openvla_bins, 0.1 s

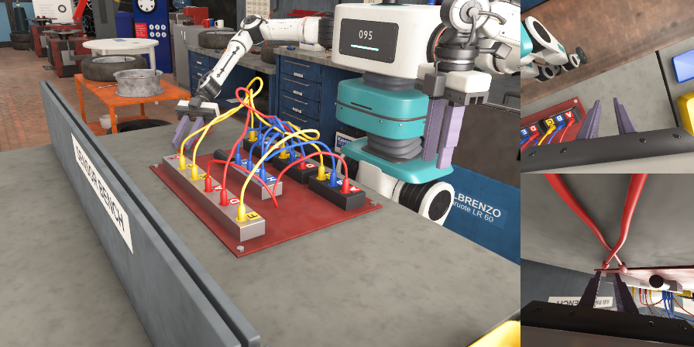R -232 -88 1246, -24 75 -61, 96 12 -24, 30. L 330 -29 794, -1 91 41, 32 39 -87, 30. Base. Camera 1342, 1 -91 -41

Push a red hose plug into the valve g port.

128 123 133 128 128 128 60 128 128 128 128 128 128 59 128 128 128
